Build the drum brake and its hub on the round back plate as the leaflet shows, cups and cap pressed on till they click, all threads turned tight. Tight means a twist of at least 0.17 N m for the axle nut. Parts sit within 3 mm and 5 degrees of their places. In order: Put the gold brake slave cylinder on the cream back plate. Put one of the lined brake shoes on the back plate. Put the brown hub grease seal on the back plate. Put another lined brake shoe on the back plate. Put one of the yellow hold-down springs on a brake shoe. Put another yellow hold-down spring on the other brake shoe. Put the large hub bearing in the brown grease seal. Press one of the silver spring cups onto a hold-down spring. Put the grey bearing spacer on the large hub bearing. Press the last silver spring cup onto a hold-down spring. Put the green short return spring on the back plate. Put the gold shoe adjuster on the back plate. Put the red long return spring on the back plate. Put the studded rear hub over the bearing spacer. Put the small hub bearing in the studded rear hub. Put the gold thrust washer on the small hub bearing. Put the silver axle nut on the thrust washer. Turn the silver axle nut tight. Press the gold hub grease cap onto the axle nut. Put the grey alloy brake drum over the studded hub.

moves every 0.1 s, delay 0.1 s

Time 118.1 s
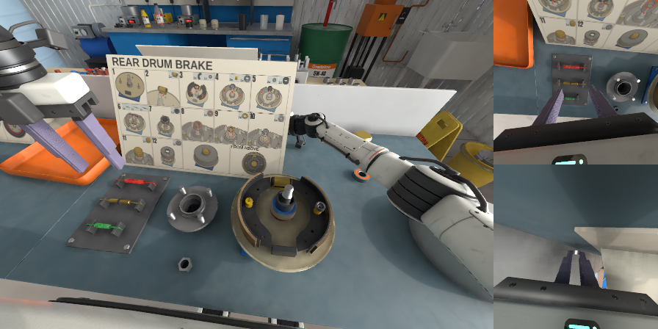C547 R502591392421534550447501415017e581557288 L424561308500600500600500510064e370520262 E506547

R549492489
R552491488
R551491485
R547489479
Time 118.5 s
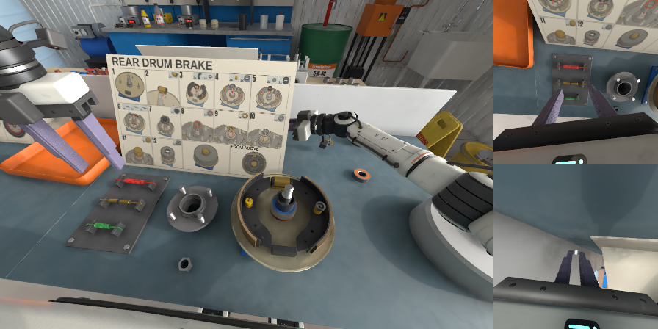C547 R523587387421534550447501415017e597555282 L424561308500600500600500510064e370520262 E506547

R542488473
R533489471
R523491473
R514494480
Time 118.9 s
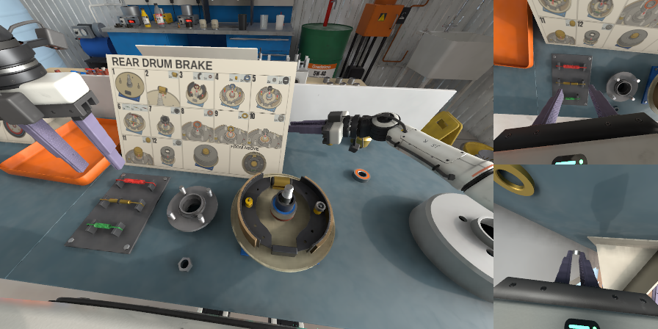C547 R541582377421534551446501416017e613553270 L424561308500600500600500510064e370520262 E506547

R508496487
R504498493
R502499498
hold
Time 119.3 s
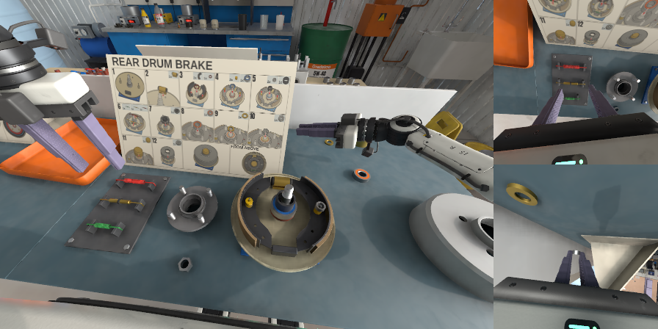C547 R546580370421534550447501415017e619552264 L424561308500600500600500510064e370520262 E506547

hold
hold
R500500500
Re500496500 L500497500
R500501500 L500494500
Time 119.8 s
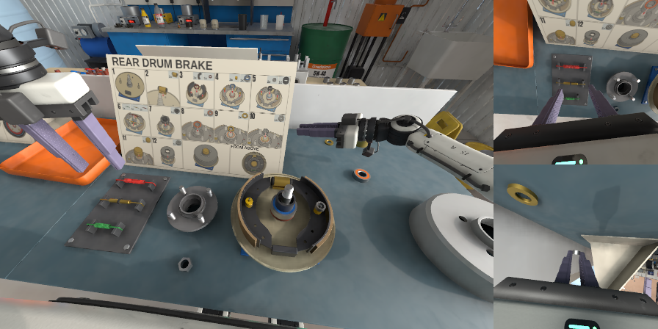C547 R546580370420534550447501415017e619552264 L424561308500600500600500510064e370520262 E506547

Re499495500 L500492500e500491500
Re498494500 L500489500e500488499
Re497492500 L500486500e500485500
Re497492500 L500484500e500484500
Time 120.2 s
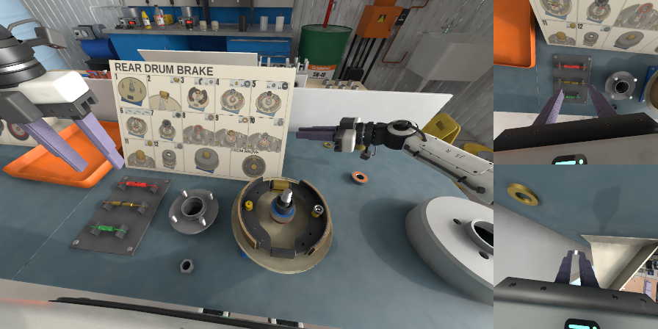C547 R546584370420534550447501415017e619553264 L424560308500600500600500510064e370520262 E506547

Re496492500 L500483500e500483500
Re496491500 L500481500e500482500
Re496491500 L500480500e500481500
Re495492500 L500480500e500481501
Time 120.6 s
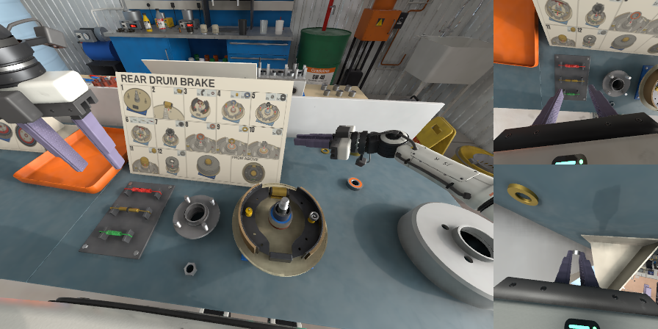C547 R546592370420534550447501415017e617558264 L424560308500600500600500510064e370521262 E506547

Re495491500 L500479500e500480501
Re495490500 L500479500e500480500
Re494491500 L500480500e500481500
Re494490501 L500481500e500481500
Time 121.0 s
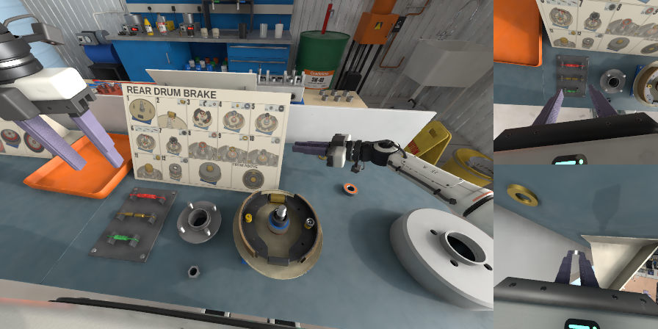C547 R546601370420534550447501415017e615562264 L424559308500600500600500510064e370520262 E506547

Re494490501 L500483500e500482500
Re493491501 L500485500e499483499
R500499500e493491501 L500487500e499483499
Re495492500 L500489500e499487499
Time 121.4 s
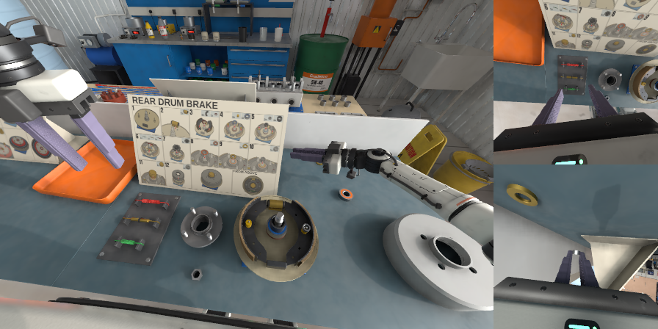C547 R546609370420534550447501415017e612566265 L424560308500600500600500510064e370521262 E506547

Re497495500 L500492500e500492500
L500495500e500495500
hold
R500499500 L500499500
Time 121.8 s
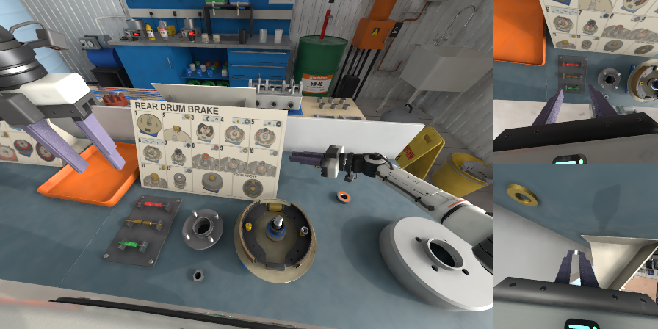C547 R546613370420534550447501415017e610568265 L424561308500600500600500510064e370520262 E506547

hold
hold
hold
R502503495
R505507488
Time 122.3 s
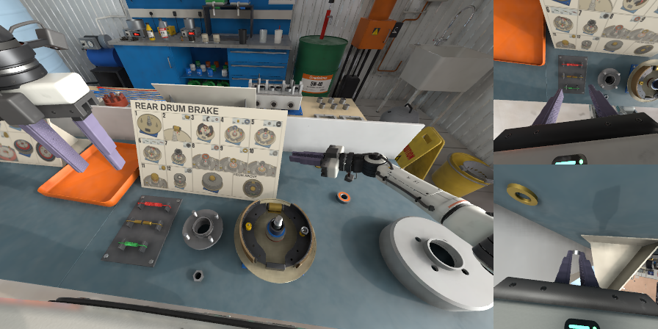C547 R546613370420534550447501415017e610567265 L424561308500600500600500510064e370520262 E506547

R508512480
R510516476500500501500
R508519481
R504520489
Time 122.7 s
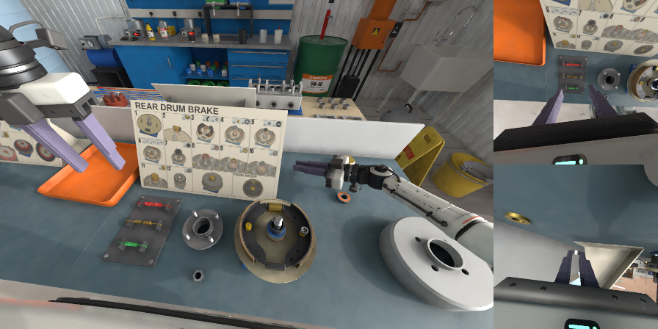C547 R550619361421534550447501415017e614570258 L424561308500600500600500510064e370520262 E506547

R501515495
R500510498
R500506500
hold
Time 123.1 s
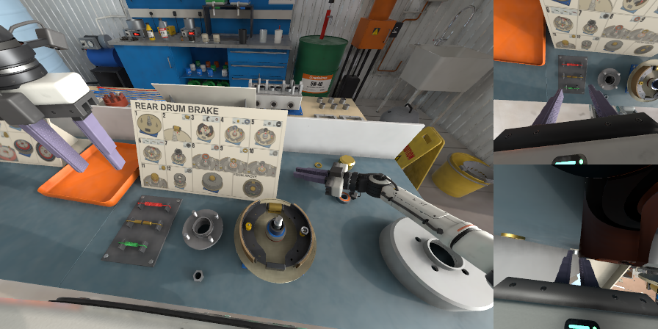C547 R550625359420534550447500415017e613573256 L424561308500600500600500510064e370520262 E506547

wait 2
R500500500
R500502500
R500503500
R500503500
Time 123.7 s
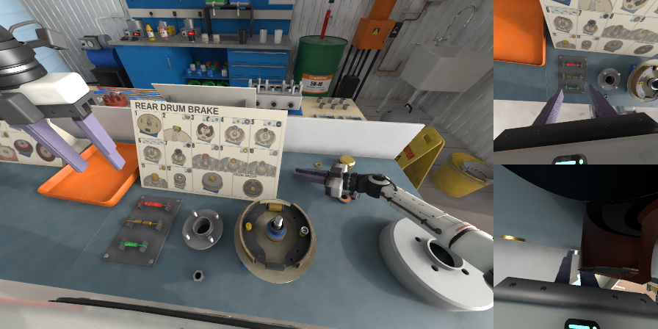C547 R550626359420534550447500415017e613573257 L424561308500600500600500510064e370520262 E506547

R500502501
R500502501
R500502500
hold
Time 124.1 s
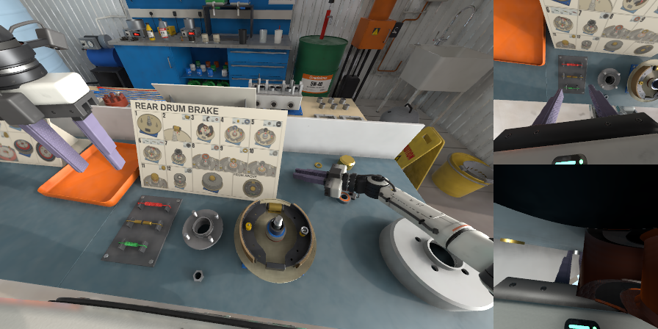C547 R550626359420534550447500415017e612574257 L424561308500600500600500510064e370520262 E506547

hold
R500502500499500499517
hold
R500502500500500500500
hold
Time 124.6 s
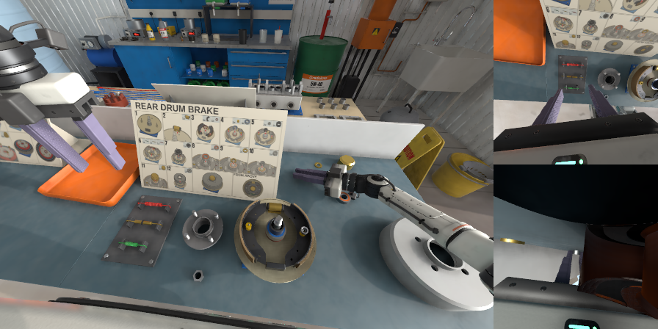C547 R550626360420534550447500415017e612574257 L424561308500600500600500510064e370520262 E506547

hold
hold
R499498498 L499501499500501500464
R499492499 L499503498500503500500
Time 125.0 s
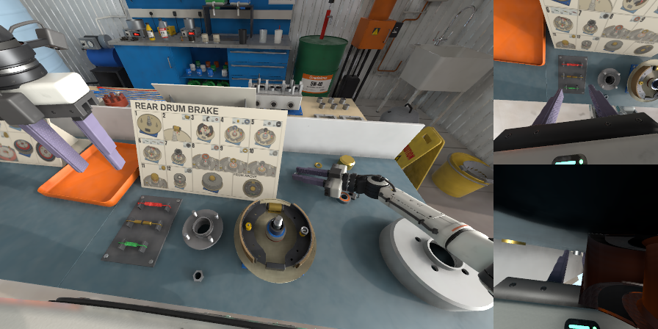C547 R551627360421534551447500416034e612574257 L424561308500600500600500510064e370520262 E506547

R500489500498498497500 L499506496500507500500
R500492499496496493500 L498509494500510500500
R501495498494494490500 L497512492500513500500
R501495498493493487500 L496514490500516500500
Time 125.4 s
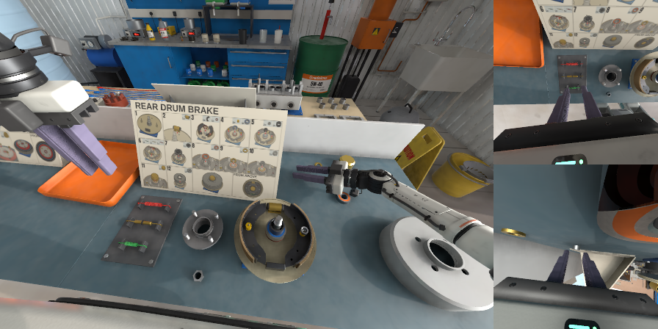C547 R550623359421539547449500414034e614570258 L423563306500600500600500500028e369521260 E506547

R500494498492492485500 L496515489500518500500
R501494498492492485500 L496516489500518500500
R501495498493492485500 L496517490500518500500
R501495498494492484500 L497517490500518500500
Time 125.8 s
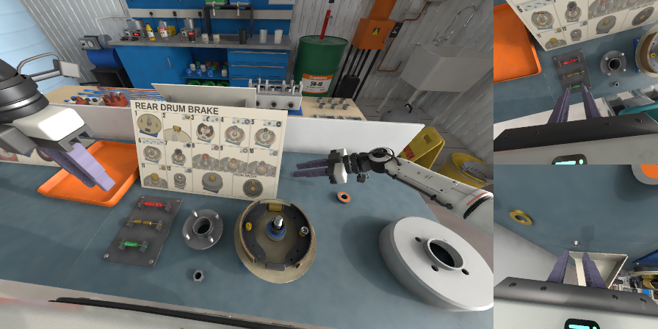C547 R550621358427560533459500409034e615558266 L421570301500600500597500474028e367525255 E506547

R501494499494492484500 L497517490500518500500
R500493499494492484500 L496517491500518500500
R500494500495492484500 L497517491500518500500
R500494501496492484500 L497518491500518500500
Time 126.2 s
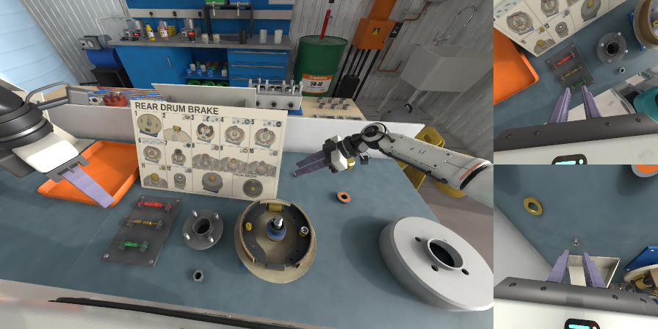C547 R551618357440578518471500404034e610549275 L420577297500600500586500449028e365528249 E506547

R499495501496492484500 L497518492500518500500
R499496502497492483500 L497518493500517500500
R499499502497493484500 L498518493500518500500
R500503501498494487500 L498519493500518500500
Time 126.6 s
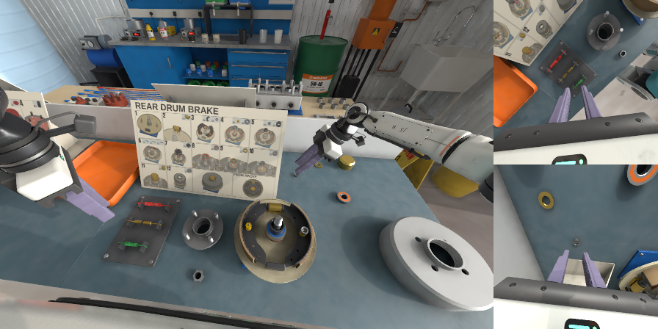C547 R551616358460591507483500402034e601541283 L419585294500600500569500427028e364531244 E506547

R501507500499495491500 L498519494500518500500
R501509500499497495500 L498518495500518500500
R500508500 L498519495500518500500
L498520495500517500500
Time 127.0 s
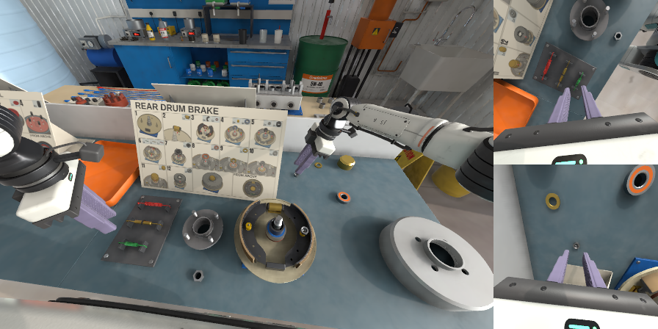C547 R551619358473596503490500401034e594539287 L418594291500600500546500411028e363532240 E506547

R500502500 L499519496500518500500
L499519497500518500500
L499519498501518500500
L499520498501518500500
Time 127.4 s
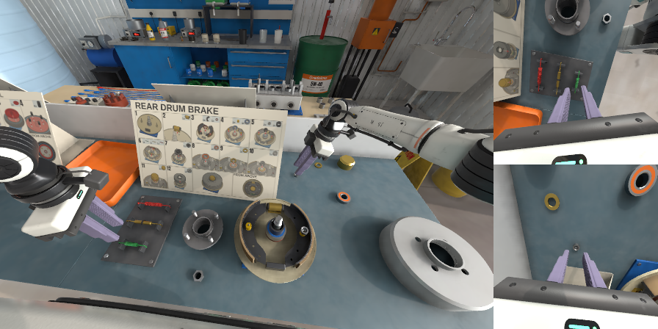C547 R551620358473596502490500401034e593540287 L417603289500600499520499402028e363532237 E506547

L499518498500516500500
L500515499500513500500
L500512500500510500500
L500511500500505500500
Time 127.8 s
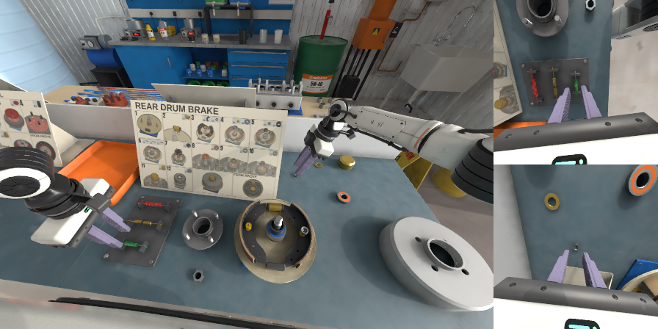C547 R551620358473596502490500401034e593540287 L417611288500600500495500400028e363533237 E506547

L500508500500502500500
L500504500
L500501500
hold
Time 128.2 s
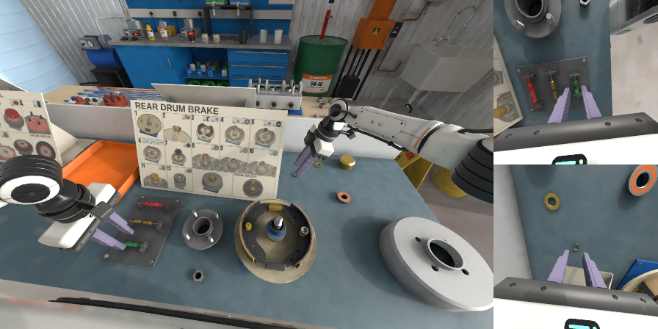C547 R551620358473596502490500401034e593540287 L417614288500600500490500401028e363533238 E506547

hold
R501504500
R501509500e499500499
R500514500
R500515500
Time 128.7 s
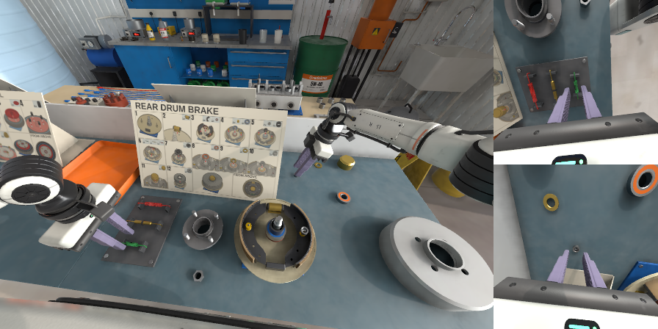C547 R551623358473596502490500401034e593540287 L417614288500600500490500401028e363533238 E506547

R501514500
R501509500
R500504500
R499502500501500500500
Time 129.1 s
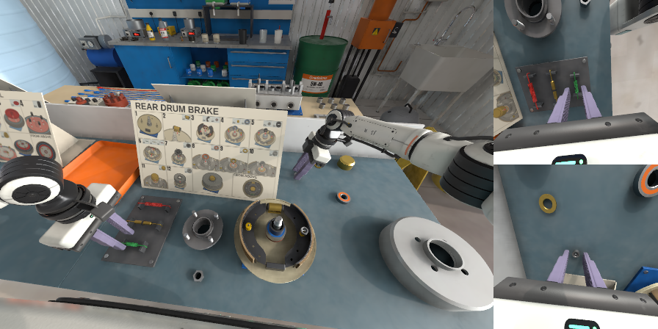C547 R551628358473596502490500401034e592543288 L417614288500600500490500401028e363533238 E506547

hold
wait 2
R500500500500500500466
hold
hold
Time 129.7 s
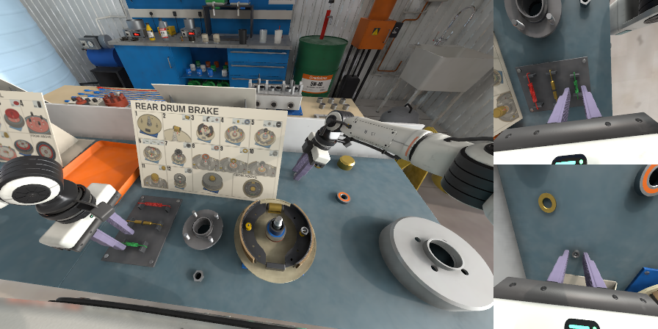C547 R551628358473596503490500401034e592543287 L417614288500600500490500401028e363533238 E506547

hold
hold
hold
R500496500
R500490500
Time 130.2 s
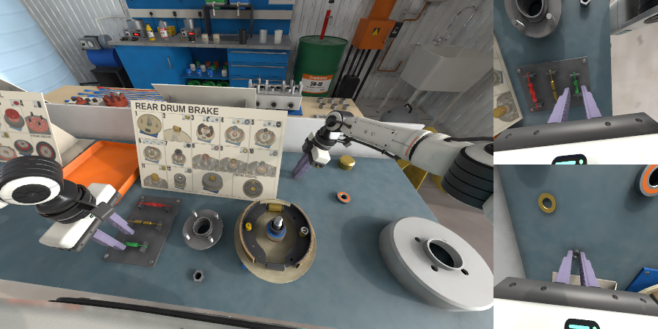C547 R551628358473596503490500401017e592543287 L417614288500600500490500401028e363533238 E506547

R500480500
R499471499
R498462496
R495454493
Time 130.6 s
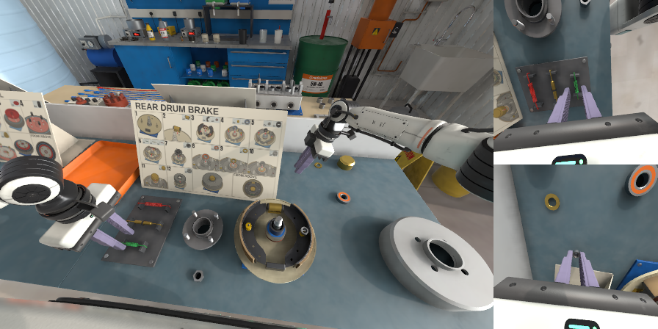C547 R551618358473596504490501401017e594539287 L417614288500600500490500401028e363533238 E506547

R491451489
R486452483499500500500
R482457477
R478464472
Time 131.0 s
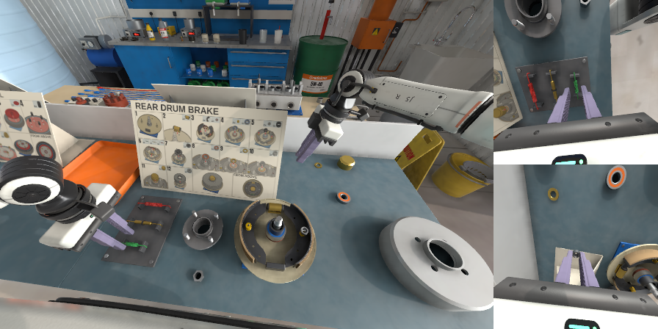C547 R546597352473596504489501401017e600528284 L417614288500600500490500401028e363533238 E506547

R473473466
R470481463e507483492
R468489461
R468496459
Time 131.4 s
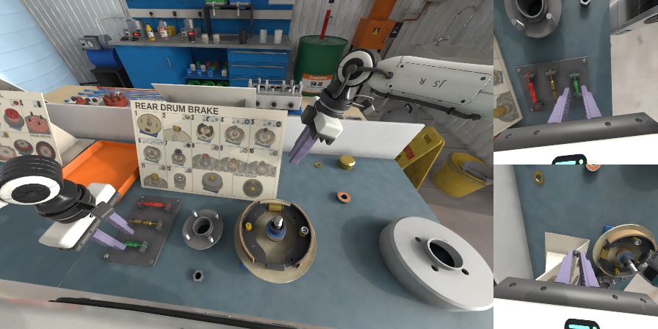C547 R534586337473596504489501401017e604519280 L417614288500600500490500401028e363533238 E506547

R467501459
R467504459
R467506459
R467508459
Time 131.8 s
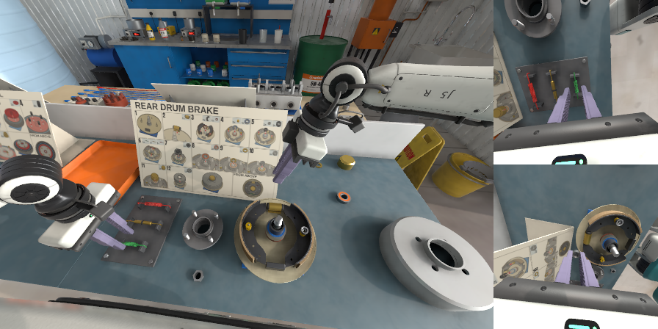C547 R520586319473596504489501401017e604516280 L417614288500600500490500401028e363533238 E506547

R468511460e486495508
R468514461e482495510
R472517466
R479521473
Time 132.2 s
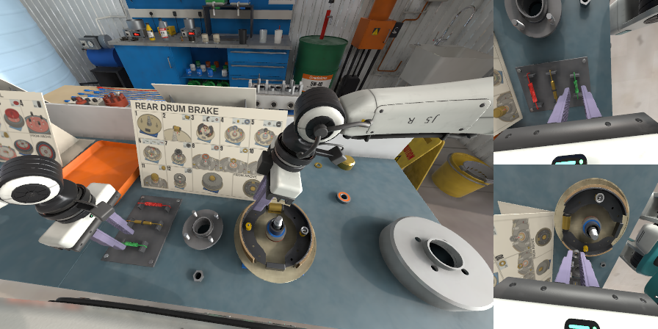C547 R506592301473596503490501401017e597514283 L417614288500600500490500401028e363533238 E506547

R487520483
R495517493
R499511498
R500505500
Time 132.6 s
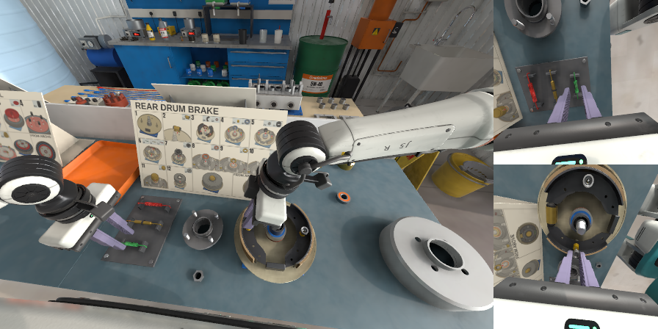C547 R501600295473596503490500401017e592517287 L417614288500600500490500401028e363533238 E506547

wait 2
R500500500
R500501500
R499502501
R499504501
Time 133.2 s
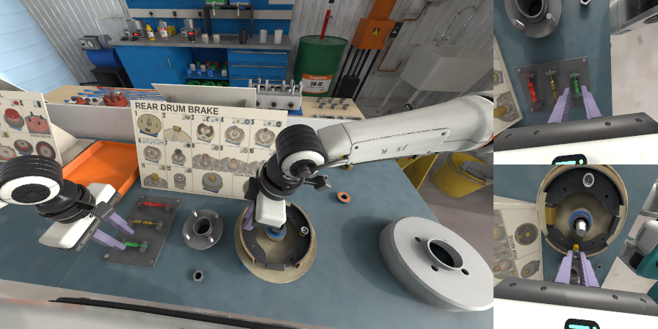C547 R501601295473596503490500401017e592518287 L417614288500600500490500401028e363533238 E506547

R500505500
R500506500
R500506500
R500505500
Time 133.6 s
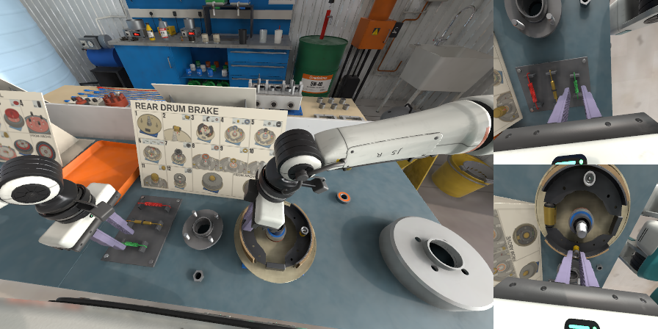C547 R501603295473596503490500401017e591519287 L417614288500600500490500401028e363533238 E506547

R500505500
R500506500
R500506500
R500508500
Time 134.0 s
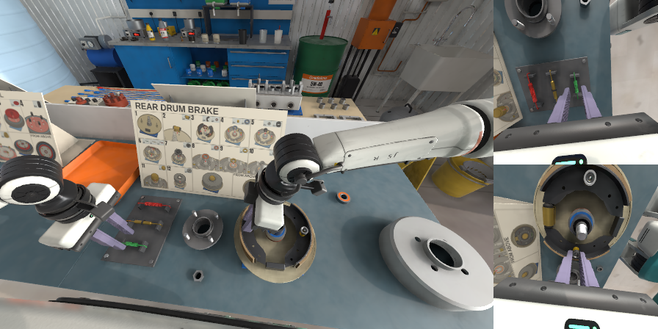C547 R501605296473596503490500401017e591520288 L417614288500600500490500401028e363533238 E506547

R500510500
R500510500
hold
hold
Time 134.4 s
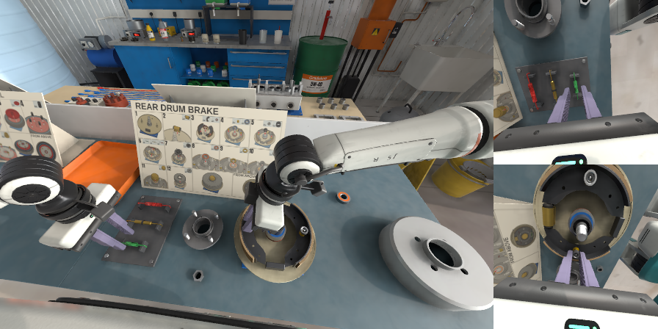C547 R501605296472596503490501401017e591521288 L417614288500600500490500401028e363533238 E506547

R500504500
R500500500
R500499500
hold
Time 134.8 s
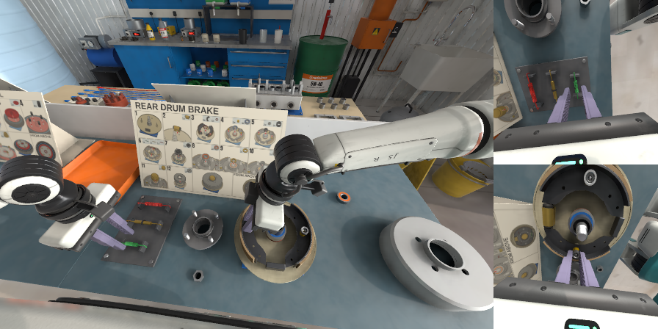C547 R501605295473596503490500401017e592520288 L417614288500600500490500401028e363533238 E506547

hold
hold
L500505499
R500498500 L500510499
L500515499
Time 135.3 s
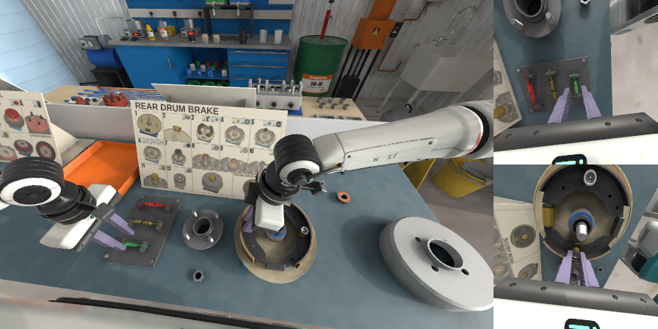C547 R501605295473596503490500401017e591521288 L417616288500600500490500401028e363533238 E506547

L501518499
L500515500
L500510500
L500505500
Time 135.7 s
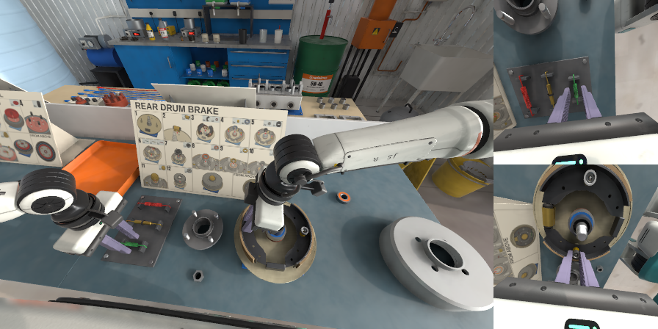C547 R501605295473596503490500401017e591521288 L417622288500600500490500401028e363533240 E506547

hold
L500501500
R500498500500500500510 L500501500501500500472
R500498500500500500509
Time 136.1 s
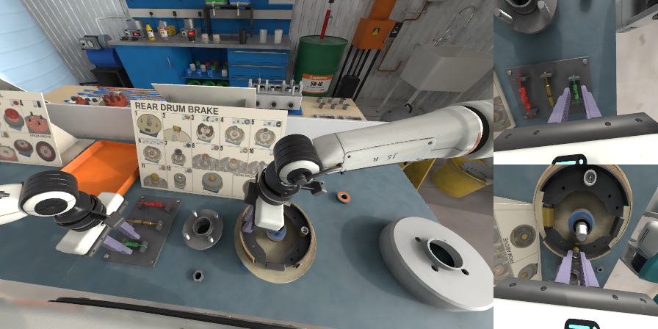C547 R501605295473596503490500401017e591521288 L417623288500600500490500401028e363533240 E506547

hold
hold
hold
hold
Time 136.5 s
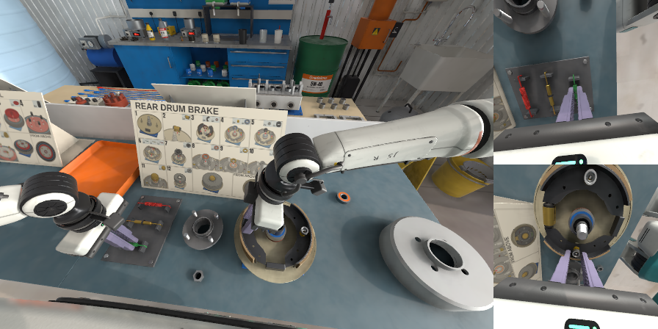C547 R501605296473596503490500401026e591520288 L417623288500600501490501401008e363533240 E506547

L500499500
R500495500 L500493500
R500487500500499500538 L501486500
R502476500500497499500 L504478501
R506468501500494498500e504481494 L510472503
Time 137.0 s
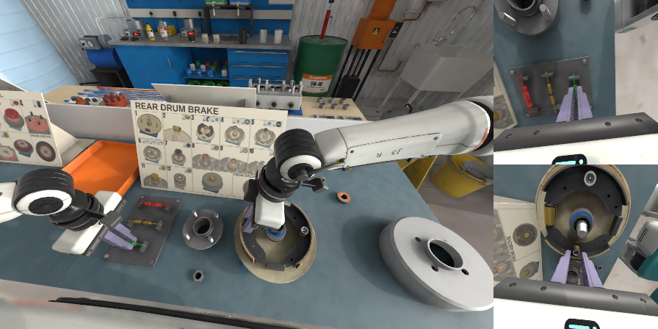C547 R501602296473596503490500400026e592519287 L417620288500600501490501401008e363533239 E506547

R516463506500491497500 L523472507
R527463510499490496500e508491492 L537476511e509495545
R537471514499489496500e523493485 L545481512499500500500e515491557
R544482517500489497500e527495481 L547485511
